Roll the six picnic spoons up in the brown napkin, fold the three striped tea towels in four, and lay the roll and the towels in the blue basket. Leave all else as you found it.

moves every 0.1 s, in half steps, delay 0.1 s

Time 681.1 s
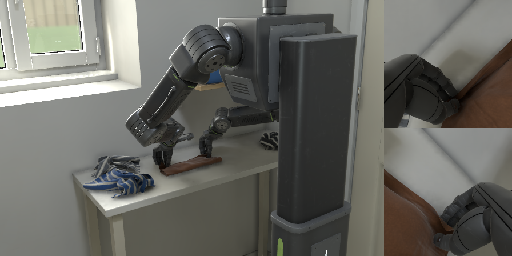C517 R514650657499600501444499583016t513525604i518553606m504554605r490553602l476555591e597587614 L473650632501600502548502412009t513470603i518448604m503448605r490448603l477446592e467583540

hold
R499500501501500501500 L499500501
R496500507503500503500 L496500507503500500500
R493500513506500503500 L494500511504500502500
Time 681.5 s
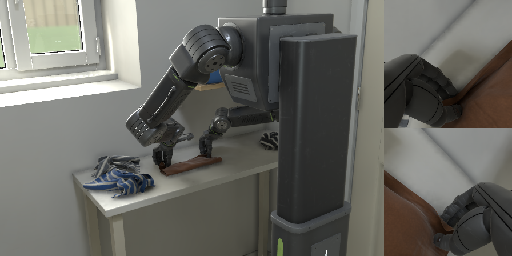C517 R513650657499600501444498583016t513525604i518553606m504554605r490553602l476555591e597587614 L473650632501600502548502412015t513474604i518447605m503447605r490447603l477445592e467583540

R490498515506500503500 L492500515506500503500
R490498515506500503500 L492500515506500503500
R488498517 L491500517
R490498515504500502500 L490500515504500502500
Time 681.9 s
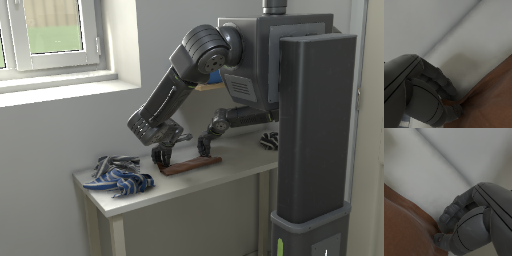C517 R511650660497600504444495583016t513525604i518553606m504554605r490553602l476555591e595587614 L472650635499600505548505413015t513474604i518447605m503447605r490447603l477445592e468583542

R491500517504500502500 L491498517504500502500
R491498517 L490498515
R491498517503500503500 L490496515503500503500e502492520
R491494514504500504500 L490494512503500503500e500490517
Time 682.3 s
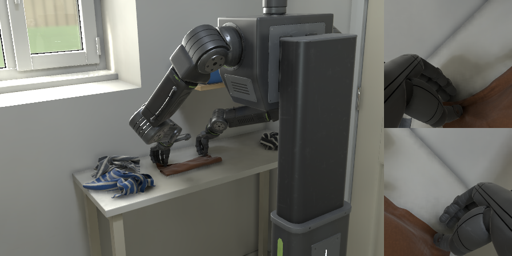C517 R509650663496600506444493583016t513525604i518553606m504554605r490553602l476555591e592586615 L470650638499600507548507413015t513474604i518447605m503447605r490447603l477445592e469583544

R494492511504500504500 L491492511
R495486510507500504500 L494488508504500502500
R498484507508500506500 L496484507
R498484504 L496484504504500502500
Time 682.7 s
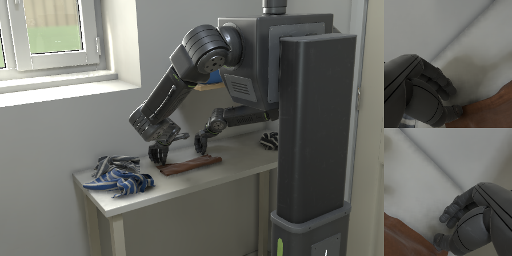C517 R508649666494599509445489583016t513525604i518553606m504554605r490553602l476555591e591586615 L468649641497600509548509413015t513474604i518447605m503447605r490447603l477445592e469581546

R500490500506500503500
L499494499
R501498499
hold
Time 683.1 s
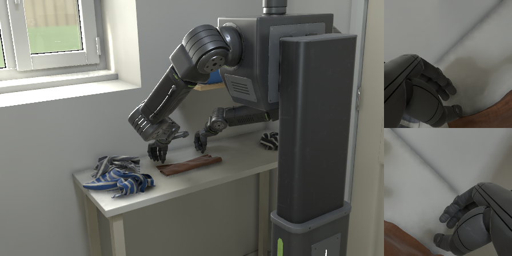C517 R508648666492599512445486582016t513525604i518553606m504554605r490553602l476555591e592586615 L468648641497599510548510413015t513474604i518447605m503447605r490447603l477445592e468581545

hold
R500488492t500496500i500504500m500504500r500504500l500504500 L499488490t500503500i500497500m500498500r500497500l500497500
R498480486t500497500i500503500m500503500 L498476480500502500500m500497500
R496472479t500493500i500507500m500507500r500508500l500507500e508494509 L495466474t500505500i500496500m500496500r500496500l500495500
R496470479499498499500t500498500i500502500m500502500r500503500l500502500e508494509 L494466470501504499500t500503500l500497500
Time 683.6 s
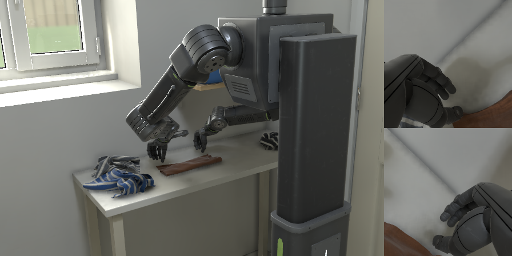C517 R508646665492599512445486582022t512522604i518556606m504556605r490557602l476559591e593586615 L467645639497599510548510413019t513477604i518445605m503445605r490444603l477443592e467581544

R495470477t500493500i500507500m500507500r500506500l500506500e507496507 L494466470t500505500i500496500m500495500r500496500l500495500
R495474477t500498500i500502500m500502500r500502500l500502500e504500502 L494468470501504499500t500502500m500498500l500498500
R494480473t500493500i500507500m500507500r500507500l501506500 L494470470500506497500t500504500i500496500m500496500r500496500l500496499
R494486467500502500500t500498500i500502500m500502500r500502500l501502500 L492472466499506499500
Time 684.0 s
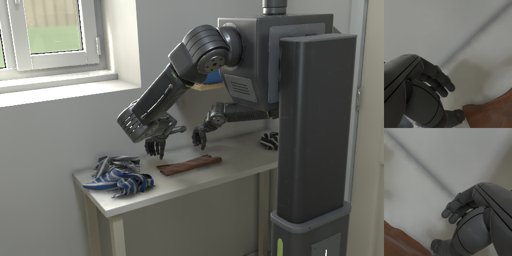C517 R507641661492599511444486582032t512517604i518562606m504562605r490562602l476564591e595586616 L466640635498599511546511412028t513481604i518440605m503440605r490440603l477438592e462579538

R493492463t500493500i500506500m500506500r500506500l500507500 L491474464499508499500t500503500i500497500m500497500r500497499l500497500
R491494462499502499500t500498500i500501500m500501500r500501500l500502500 L493476463499508499500t500502500m500498500l500498500
R491496462t500493500i500506500m500506500r500507500l500507500 L493478463500508497500t500503500i500498500m500498500r500498500l500498500
R491496462497502500500t500498500i500502500m500502500r500502500l500501500 L493478463500506497500i500498500m500498500r500498500l500498500
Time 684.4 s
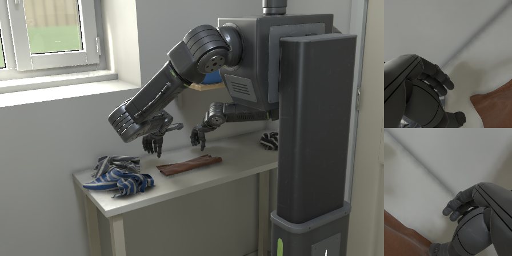C517 R505640655493599511445487582042t512512604i518567606m503567605r490567602l477569592e595587614 L464635629499599510542510410034t512484604i518437605m503437605r490437602l477435592e457577532

R493498460t500493500i500507500m500507500r500507500l501504500 L490476463499508499500t500503500i500498500m500498500r500497500l500498500
R494498462t500498500i500502500m500502500r500501500l500501500 L490476463499508499500i500498500m500498500l500498500
R493498460499502499500t501493500i500507500m500507500r500506500l500504500 L491476464499508499500t500502500i500498500m500498500r500498500l500498500
R491496462t501498500i500502499m500502500r500502500l500501500 L493478463499506496500t500502500i500497500m500498500r500498500l500498500
